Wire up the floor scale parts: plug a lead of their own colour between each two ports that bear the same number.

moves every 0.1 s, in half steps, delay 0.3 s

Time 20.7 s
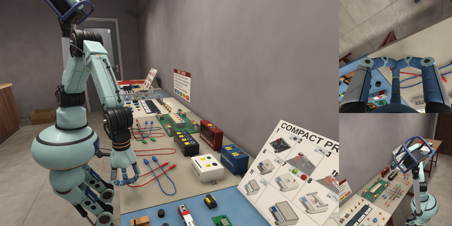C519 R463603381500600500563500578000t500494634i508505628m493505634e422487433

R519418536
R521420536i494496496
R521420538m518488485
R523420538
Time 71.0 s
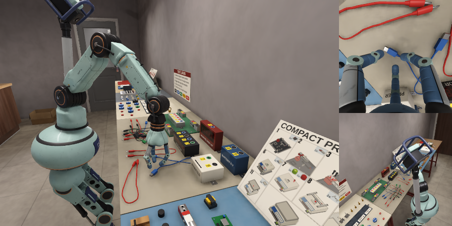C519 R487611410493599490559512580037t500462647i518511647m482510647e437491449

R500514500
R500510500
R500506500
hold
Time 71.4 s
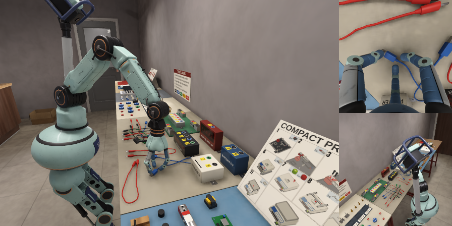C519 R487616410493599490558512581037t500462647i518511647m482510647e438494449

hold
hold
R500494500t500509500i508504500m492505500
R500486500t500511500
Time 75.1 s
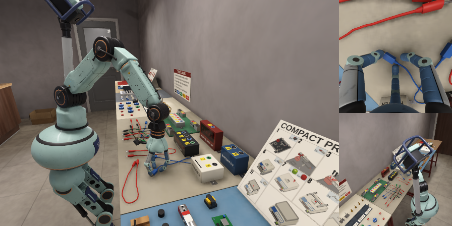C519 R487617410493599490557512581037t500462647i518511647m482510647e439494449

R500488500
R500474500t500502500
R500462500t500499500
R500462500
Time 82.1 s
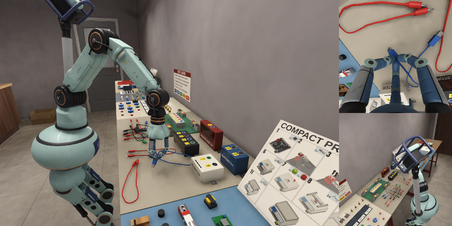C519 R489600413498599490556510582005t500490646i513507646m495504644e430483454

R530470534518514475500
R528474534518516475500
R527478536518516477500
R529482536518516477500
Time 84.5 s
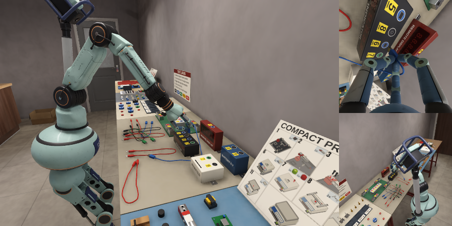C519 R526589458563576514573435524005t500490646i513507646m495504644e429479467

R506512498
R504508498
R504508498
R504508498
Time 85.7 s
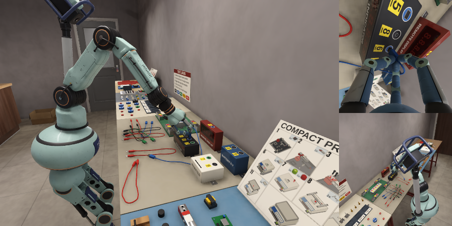C519 R528595457562578510576438519005t500490645i513508646m495505644e433482467

R500508502t500481501
R500510502t500481500m508496495
R498510502500500502500t500494500
R498514502t500505500
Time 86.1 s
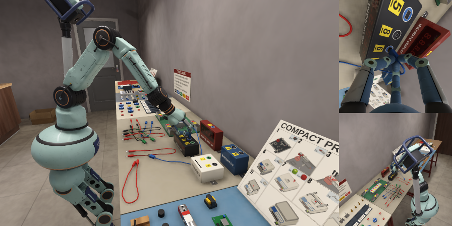C519 R528596457562578510576437519008t500484646i513507646m495504643e433482467

R498518502t500508501
R498522502
R498526502
R500524502
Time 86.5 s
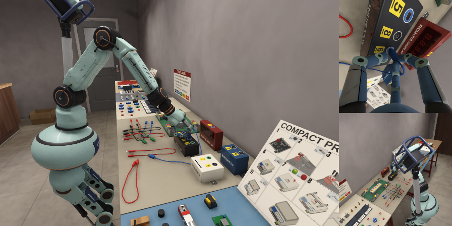C519 R528596457562578510576437519015t500476646i513508646m494505644e434483467

R498526502t500502500
R500526502
Rt500501500
hold
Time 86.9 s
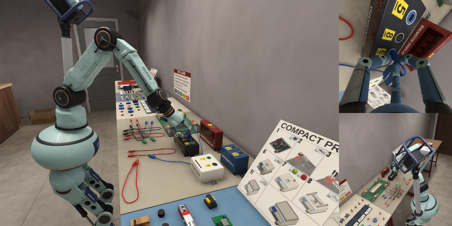C519 R527598457563577510575437519015t500480647i512510646m493507644e434484467

hold
R502516502
R504506502
R504498502
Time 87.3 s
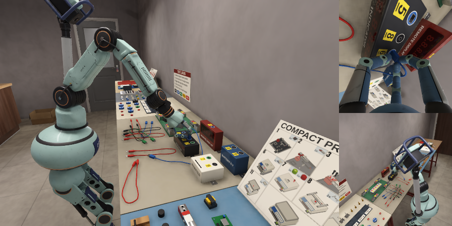C519 R527598457563577510575437519015t500481647i512511646m492508645e434484467

R504494502
R502492502m510496495
R500492502i492498497m509498495
Rm509500496
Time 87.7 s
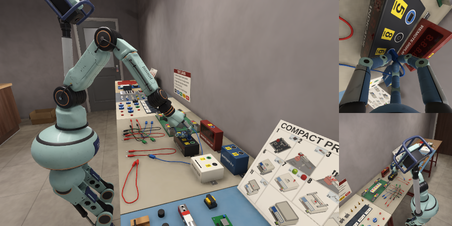C519 R528597457562578510576438519010t500481647i512507646m493503644e434483467

R498496500i493500497m508501496
R498496500
Ri493499497
Rt500497500i508506501m488509503
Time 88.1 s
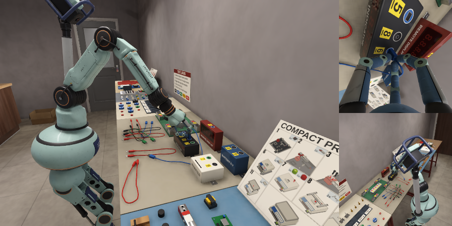C519 R528596457561579510576438519009t500481647i511506646m494502643e433483467

Rt500492500i515510501m478515503
R498498500i516510501m476516503
Ri508504501m489506502
Ri501500500m499500500
hold
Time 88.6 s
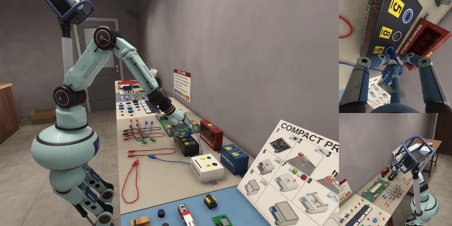C519 R528596457561578510576438519036t500475647i523514646m477514646e433482467

Rm503498500
R498498500
R498496500
R496490500
R492482499
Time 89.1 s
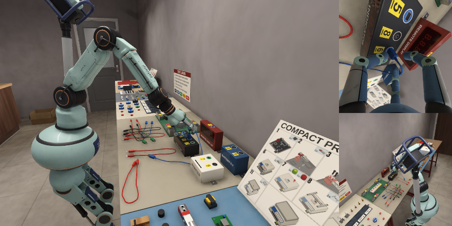C519 R528596457561578510576438519039t500473647i524514647m476514647e433482467

R480470495500502498500
R467462490504506500500
R449460482514512505500
R440470476523518512500
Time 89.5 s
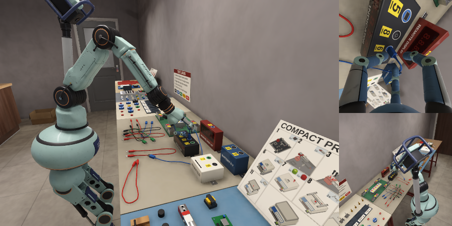C519 R526593457561578510576438519038t500473647i524514647m477514647e430479468

R440484474525522518500
R448496474524522522500
R454504477522522524500
R458508477520522528500
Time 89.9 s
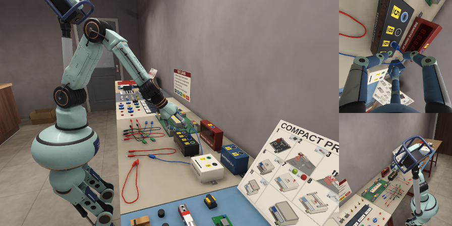C519 R515585453558580513581441503038t500473647i524514647m477514647e421473467

R459512479518522529500
R461514479514524533500
R461518479507526535500
R461522479503526536500
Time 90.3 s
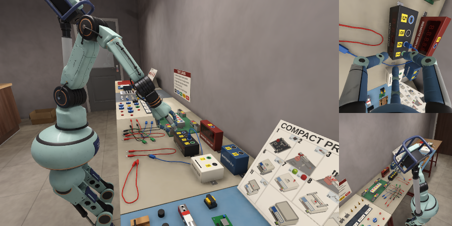C519 R504586448544588518589459481038t500473647i524514647m477514647e419472464

R461528481499526540500
R459536479495526542500
R459548479489526541500
R461558481487524541500
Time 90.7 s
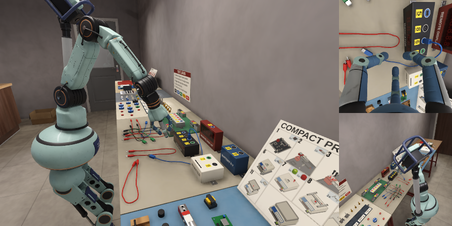C519 R494591443523596516591485462038t500473647i524514647m477514647e422475462

R473558488492516529500
R484548493497506516500
R494526498500502506500
R498508500
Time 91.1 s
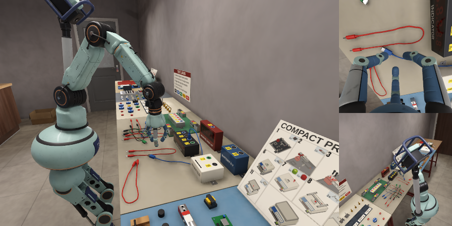C519 R485602438494600507584509446038t500473647i524514647m477514647e431482460

R500500500500500500500
R500500500
hold
hold
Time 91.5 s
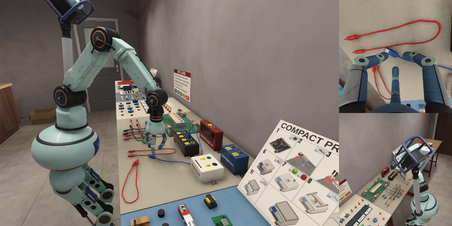C519 R483607438490599507582512444038t500473647i524514647m477514647e433484459

Rt500489500i494497500m505497500
hold
hold
hold
hold
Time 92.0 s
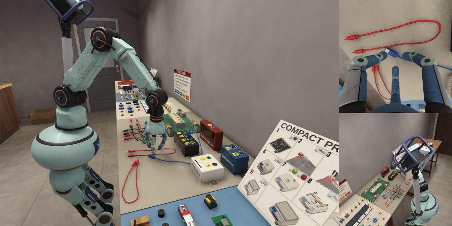C519 R483607438490599507582512444038t500465647i520512647m480512647e433484459

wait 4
R500514498
R500528494
R501532492500498500500
R500530494
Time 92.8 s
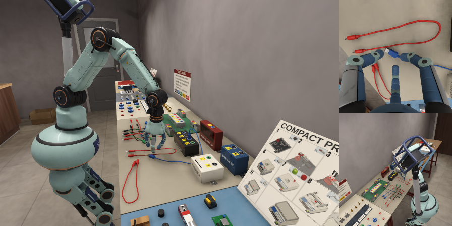C519 R483607438490599507582512444037t500462647i518511647m482511647e434485459

R500526496
R500520498
R500516500
R500512502
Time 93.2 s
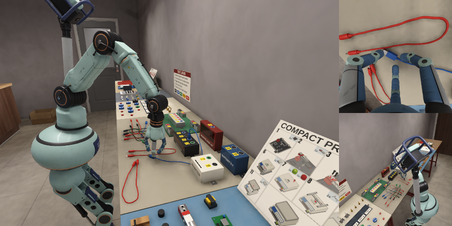C519 R484614436490599507583512445037t500462647i518511647m482511647e437489457

R500506500
hold
Rt500501500
Rt500501499
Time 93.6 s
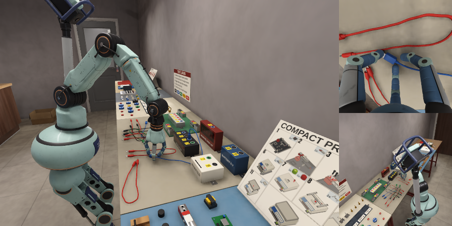C519 R484617436490599507583512445037t500462647i518511647m482511647e438490456

Rt500502499i493495501m508495500
Ri489493497m512493496
Ri488492495
Ri491494495
Rt500500501i492496496
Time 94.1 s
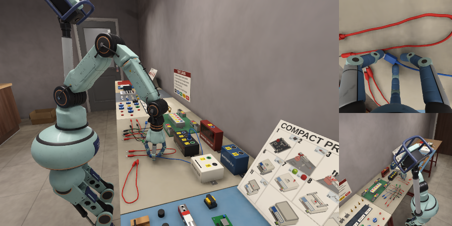C519 R484617436490599507583512445028t500463646i513507647m488507646e438490456

Ri494498498m503498499
Rt500502501m503498499
Ri495499498
Rt500503500m504497498
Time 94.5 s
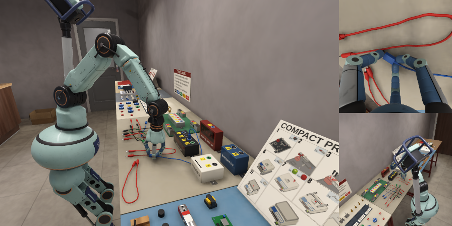C519 R484617436490599507583512445023t500462647i509504644m490505645e438490456

hold
hold
R500480500
R500458500
R500448500t500499499
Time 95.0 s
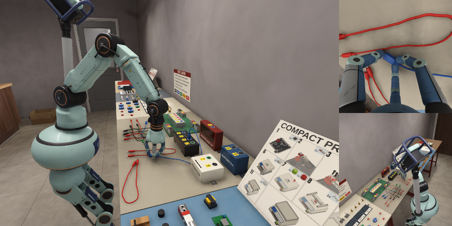C519 R484617436490599507583513445023t500462647i508504645m489505645e438490456

R500450500t500498498
R500470500t500497498
R500490500t500499499
Rt500500501
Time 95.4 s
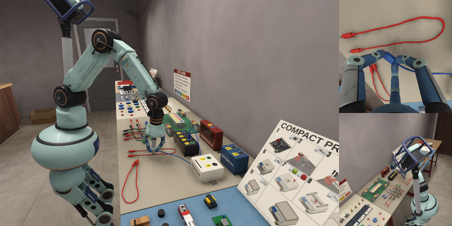C519 R484606436490599507583512445023t500462646i508504645m489504645e433485458

Rt500501501
Rt500508501m504499498
Rt500513501
Rt500511502
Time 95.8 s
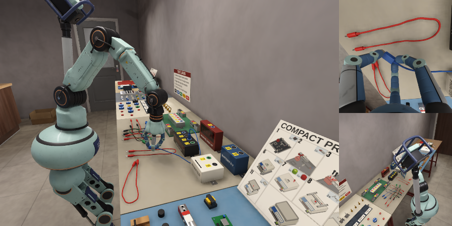C519 R483606436490599507583512445023t500461646i508504645m489504645e433484459

Rt500510503
Rt500511502
Rt500515499
Rt500519494
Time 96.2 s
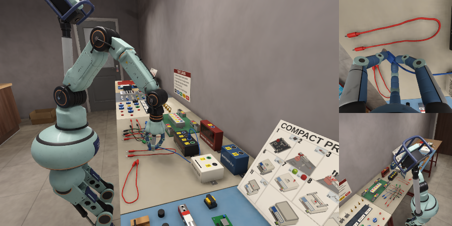C519 R483606436490599507583512445015t500473649i508504645m490504645e433484459

hold
Rt500494497
Rt500492497i496496497m504496497
Rt500492497
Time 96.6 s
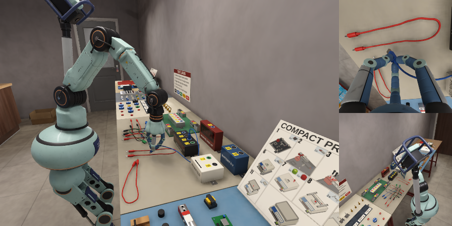C519 R483606436490599507583512445007t500487648i508506645m489506645e433484459

Rt500494499i496499498m504499498
Rt500499501
Rt500502502
hold
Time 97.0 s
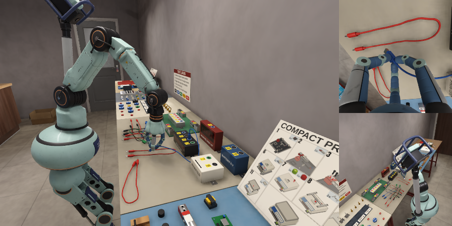C519 R483606436490599507583512445011t500478644i507503644m490503644e433484459

R500496500
R502478500498500496500
R504456500497500492500
R514432503497496484500
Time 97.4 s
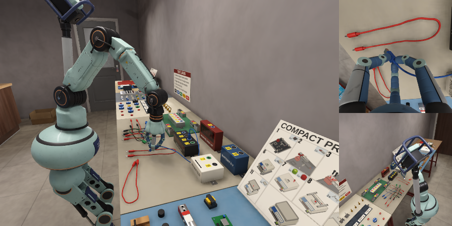C519 R483606436490599507583512445010t500480647i507504644m490504644e433484459

R526416504498492478500
R540418505498488474500
R550430508498484472500
R559440510498480472500
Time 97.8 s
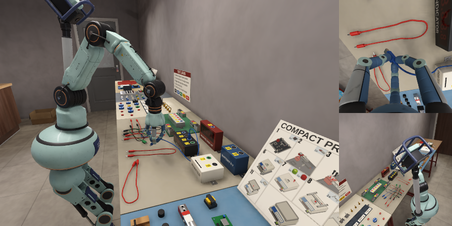C519 R488590437504600505586499448010t500480647i507504644m490504644e424476462

R563448513498480472500
R565454515498480474500
R567460517498478474500
R569464519498478474500
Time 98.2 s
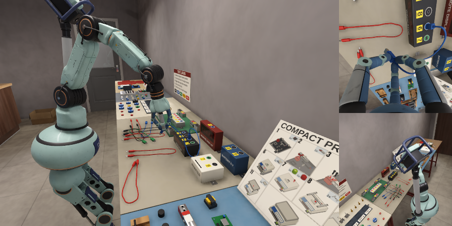C519 R500578439522597505590482460010t500480647i507504644m490504644e418471465

R569464521496478474500
R566464525494478475500
R566464527494478475500
R568462529494478473500
